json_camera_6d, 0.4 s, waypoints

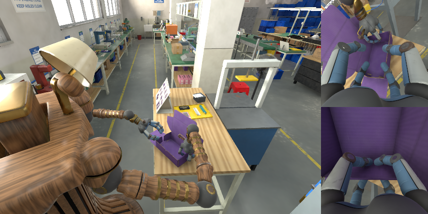R 214 390 1199, -1 83 55, 100 6 -6, 11, tips 0 -20 171, 16 -4 170, -2 10 172, -13 1 170. L -12 213 1203, 85 53 -5, -27 34 -90, 63, tips 0 45 179, 46 0 179, 0 -37 179, -43 0 179. Base. Camera 1019, 0 -84 -54
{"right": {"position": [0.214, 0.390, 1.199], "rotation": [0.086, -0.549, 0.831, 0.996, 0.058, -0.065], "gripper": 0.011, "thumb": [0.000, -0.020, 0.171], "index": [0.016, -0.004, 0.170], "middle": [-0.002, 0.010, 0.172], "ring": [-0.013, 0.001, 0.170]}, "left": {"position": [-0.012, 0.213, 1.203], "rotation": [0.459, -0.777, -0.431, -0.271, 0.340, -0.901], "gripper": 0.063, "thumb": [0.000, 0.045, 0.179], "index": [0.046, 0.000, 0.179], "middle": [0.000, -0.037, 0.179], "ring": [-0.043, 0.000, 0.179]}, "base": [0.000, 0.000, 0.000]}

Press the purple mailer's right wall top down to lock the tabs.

{"right": {"position": [0.213, 0.390, 1.199], "rotation": [0.086, -0.551, 0.830, 0.996, 0.060, -0.064], "gripper": 0.000, "thumb": [-0.004, -0.014, 0.168], "index": [0.009, 0.019, 0.166], "middle": [0.002, -0.026, 0.136], "ring": [0.016, -0.008, 0.143]}, "left": {"position": [0.000, 0.226, 1.194], "rotation": [0.493, -0.799, -0.343, -0.193, 0.285, -0.939], "gripper": 0.048, "thumb": [0.000, 0.037, 0.179], "index": [0.037, 0.000, 0.179], "middle": [0.000, -0.029, 0.179], "ring": [-0.033, 0.000, 0.179]}, "base": [0.000, 0.000, 0.000]}
